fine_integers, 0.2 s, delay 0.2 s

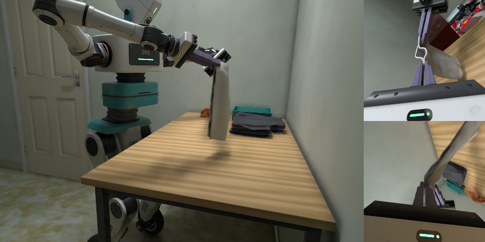R 550 -40 1132, 51 81 -30, -77 27 -58, 6. L 536 55 1104, 64 -73 -26, -64 -30 -71, 6. Base. Camera 997 -857 1120, -58 79 -22, 80 59 2
54961,-3969,113183,-13866,12727,2457,617,53570,5496,110397,16601,-18444,19026,591,0,0,0

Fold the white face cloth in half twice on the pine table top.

52523,-4533,112434,-14864,11377,2225,655,51434,5499,110446,15624,-20292,18219,511,0,0,-2
